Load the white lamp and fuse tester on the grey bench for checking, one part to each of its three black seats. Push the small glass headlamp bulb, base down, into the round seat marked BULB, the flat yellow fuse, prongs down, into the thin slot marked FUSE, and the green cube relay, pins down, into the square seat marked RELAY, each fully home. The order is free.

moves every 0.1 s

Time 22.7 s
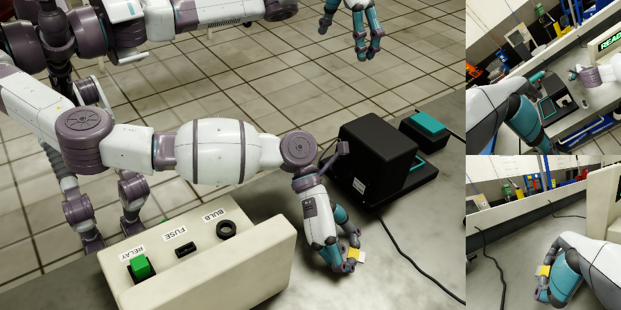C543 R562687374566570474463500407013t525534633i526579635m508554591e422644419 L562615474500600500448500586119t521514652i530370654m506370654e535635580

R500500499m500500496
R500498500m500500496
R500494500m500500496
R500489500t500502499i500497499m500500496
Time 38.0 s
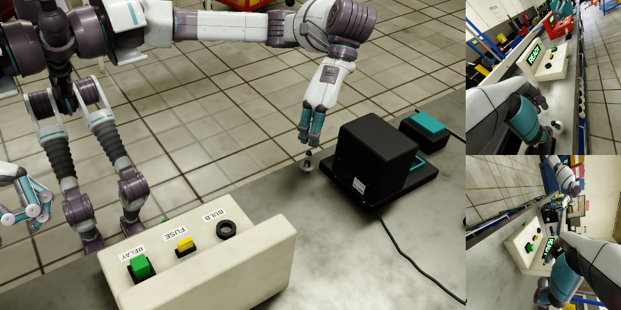C543 R415635347538572442585499553021t524529633i525587635m508554592e279645385 L545655438500600500541500591040t522473654i534413655m509413654e539650558

L499527498500508500500t500492499i500504499m500503499
L499517499500504500500t500498500i500500499m501500500
L499509500i500499500
Lm500499500
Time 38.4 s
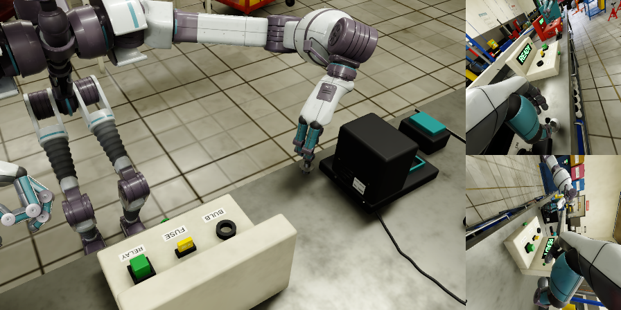C543 R415635348538572442585499553021t524529633i525587635m508554592e279645385 L545663437500600500549500587035t522470653i534415654m509414654e539653558

L500501500
hold
hold
L500507500
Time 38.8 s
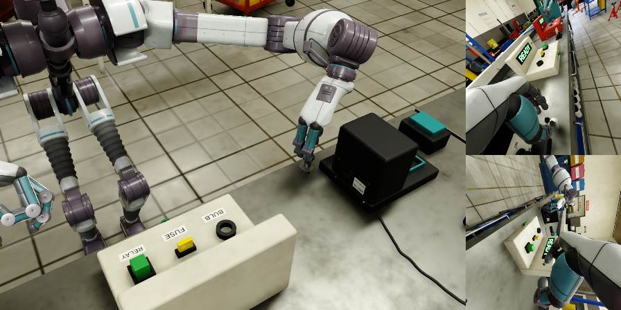C543 R415635348538572442585499553021t524529633i525587635m508554592e279645385 L545663437500600500548500588036t522471653i534414655m509414654e539653558

L500514500
L500520501
L500522501
L500517500
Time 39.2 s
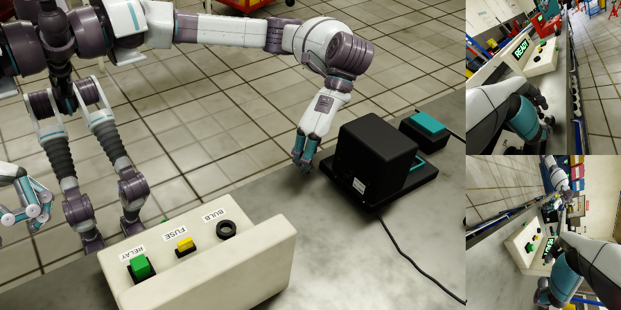C543 R415635348538572442585499553021t524529633i525587635m508554592e279645385 L544672437500600500548500588036t522471654i534414655m509414654e538655560

L500510500
hold
hold
hold
Lt500495500i500504500m500503501
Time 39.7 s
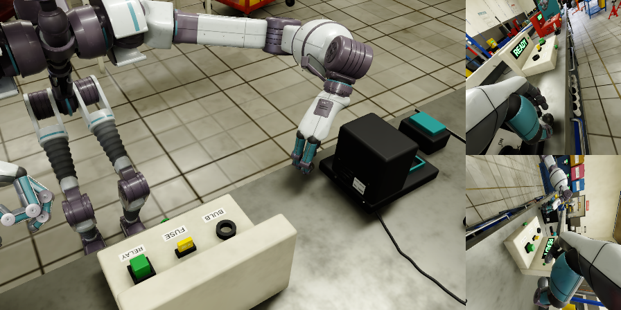C543 R415635348538572442585499553021t524529633i525587635m508554592e279645385 L545673437500600500548500588036t522471654i534414655m509414654e538656561

Lt500494500i500505500m500504501
Lt500494500i500506500m500505500
Lt500495500i500506500m500506500
Lt500495500i500506500m500506500
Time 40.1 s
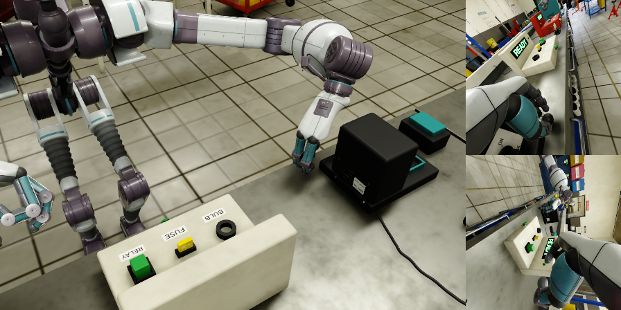C543 R415635348538572442585499553021t524529633i525587635m508554592e279645385 L544673437500600500548500588022t522463654i534421655m509420655e538656561

Lt500495500i500506500m500505500
Lt500495500i500506500m500506500
Lt500495500i500506500m500506500
Lt499495500i500506500m500506500
